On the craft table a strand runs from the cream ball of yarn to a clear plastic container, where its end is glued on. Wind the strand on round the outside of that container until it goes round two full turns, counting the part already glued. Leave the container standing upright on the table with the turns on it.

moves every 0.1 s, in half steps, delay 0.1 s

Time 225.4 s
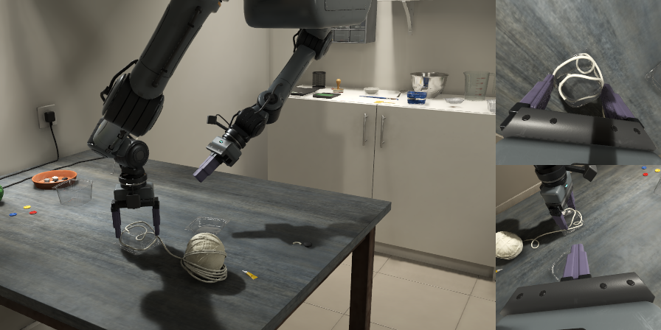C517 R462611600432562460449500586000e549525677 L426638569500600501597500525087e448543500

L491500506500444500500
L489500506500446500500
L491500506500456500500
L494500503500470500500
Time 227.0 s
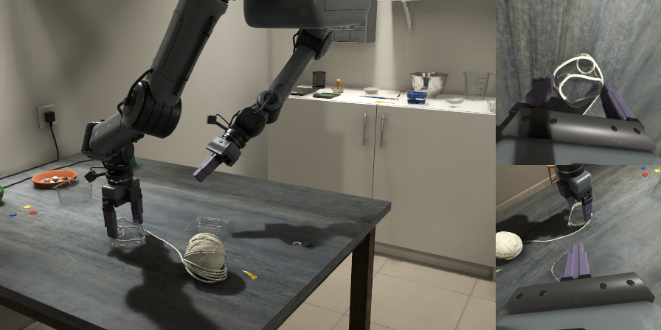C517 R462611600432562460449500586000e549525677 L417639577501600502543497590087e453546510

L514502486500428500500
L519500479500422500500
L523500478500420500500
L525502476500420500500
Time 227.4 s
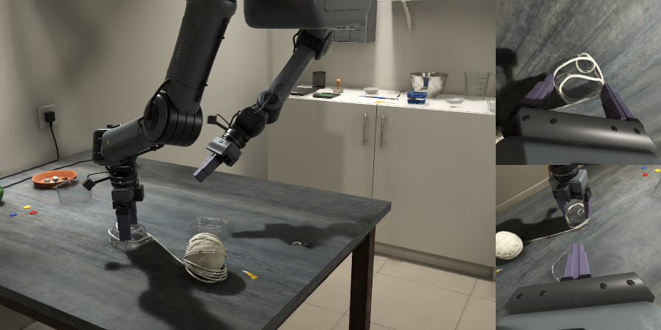C517 R462611600432562460449500586000e549525677 L420639574500600503487497599087e463551507

L521500478498426500500
L519500481498432500500
L516500485500442500500e547508491
L514500486500454500500e539506492
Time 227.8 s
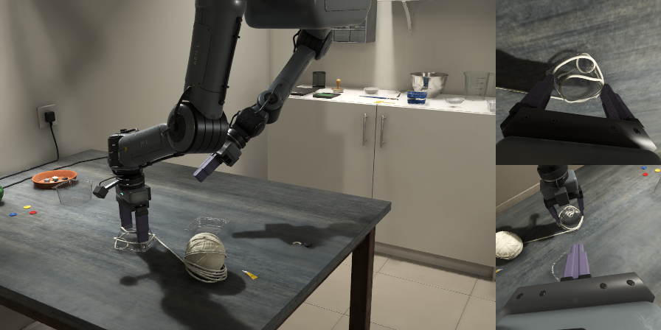C517 R462611600432562460449500586000e549525677 L425639569499600502432498574087e478554503

R500500500 L509500493500470500500e523502494
L503500495500482500500e512502496
hold
hold
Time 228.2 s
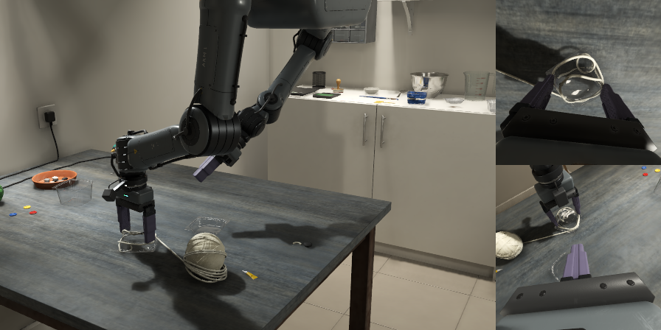C517 R462611600432562460449500586000e549525677 L427639567499600502421498562087e482555502

L500500500
hold
L500500500500498500500
L504500497500488500500
L507500495500478500500
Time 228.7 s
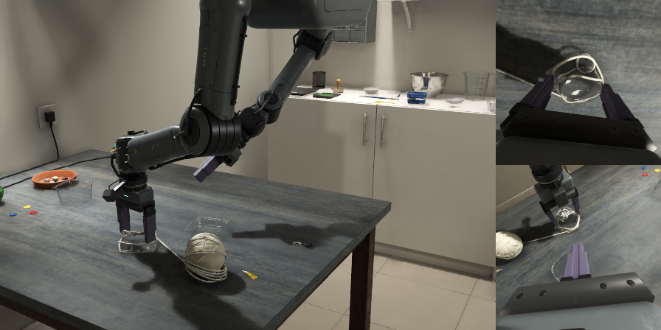C517 R462611600432562460449500586000e549525677 L427639567499600502419498559087e482555502

L513500490500462500500
L516500485500448500500
L518500483500442500500
L517500481498440500500
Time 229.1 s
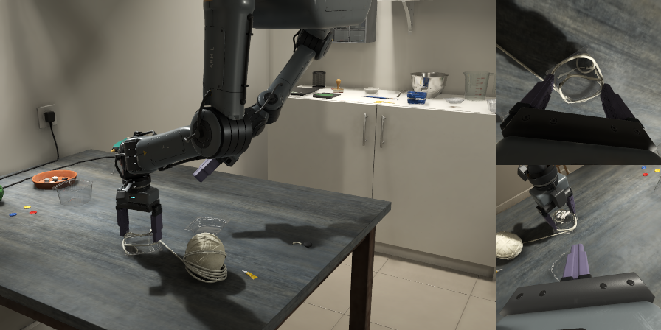C517 R463611600432562460449500586000e549525677 L430639564498600502403498526087e489555501

L518500483498438500500
L520500483500438500500
L520500483500438500500
L519502481500438500500
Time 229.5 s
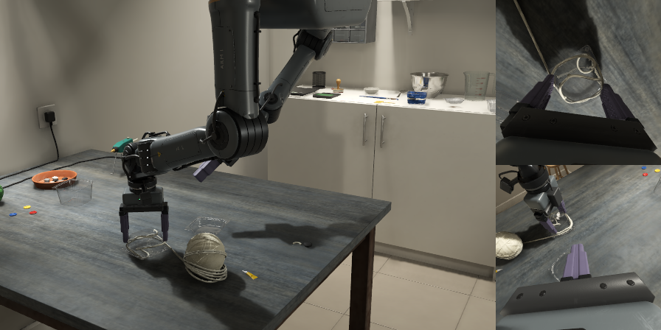C517 R463611600432562460449500586000e549525677 L434639560498600500403498478087e496555499

L518500483500438500500
L518500483500438500500
L518500483500442500500
L516500485500446500500
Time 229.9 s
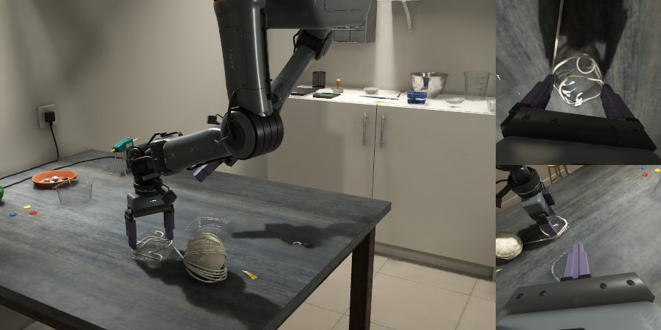C517 R462611600432562460449500586000e549525677 L438639557498600500420499440087e502555499

L512500488498458500500
L507500493498472500500
L503500495500486500500e509498509
hold
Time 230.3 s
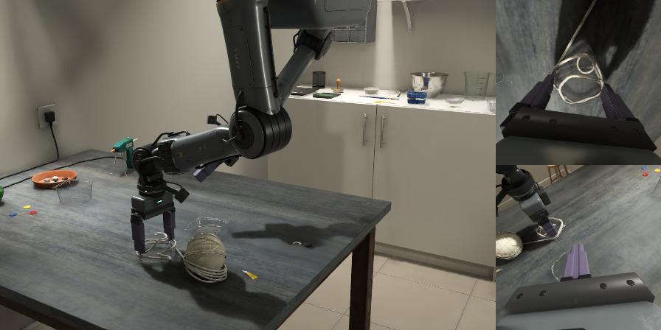C517 R462611600432562460449500586000e549525677 L440639554499600499440498420087e506554500

hold
L500500500500500500500
hold
L502500498500494500500
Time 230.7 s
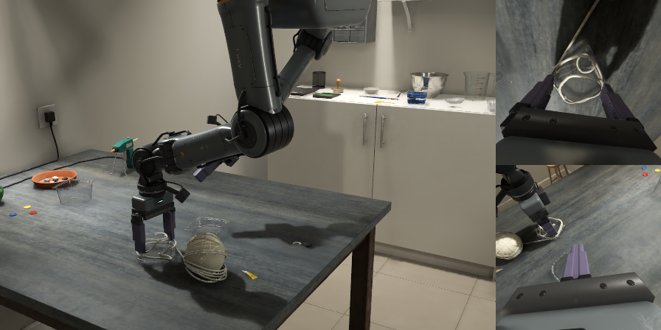C517 R462611600432562460449500586000e549525677 L441639554499600499441498419087e507554501

L505500495500488500500
L507500495500480500500
L509500493500476500500
L507500493500478500500
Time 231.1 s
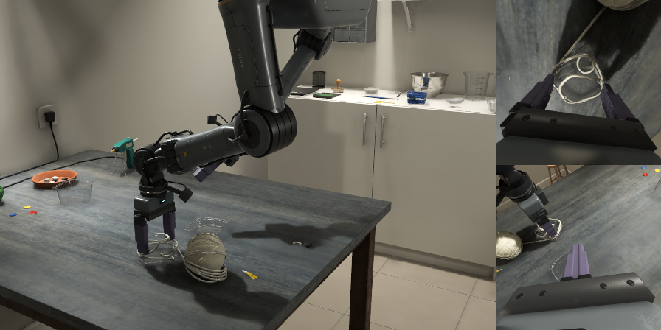C517 R463611600432562460449500586000e549525677 L442639553499600499451498413087e508554501

L507500495500480500500
L506500497500484500500
L502500498500492500500
L500500498500496500500
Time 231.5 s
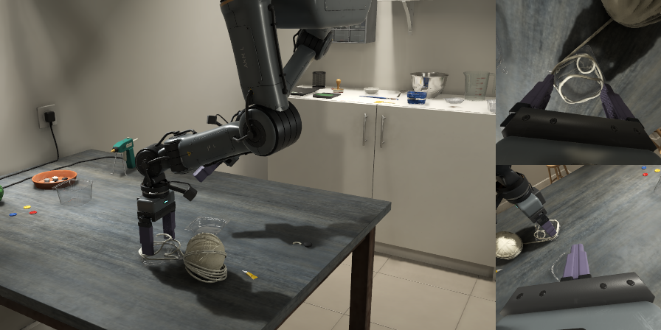C517 R463611600432562460449500586000e549525677 L443639552499600499463499407087e510553502

hold
hold
L500500500500502500510
hold
hold
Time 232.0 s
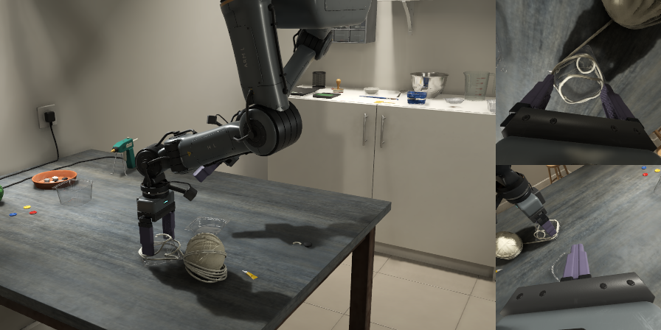C517 R462611600432562460449500586000e549525677 L443639552499600499464499407087e511553502

hold
hold
hold
hold
